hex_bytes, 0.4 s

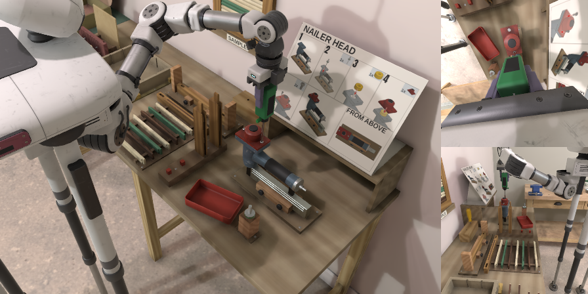R 130 746 942, 2 100 0, 73 -1 68, 42. Base. Camera 1110, 0 70 71, 100 0 0

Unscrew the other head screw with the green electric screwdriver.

8058077F2800800800B5C800800800
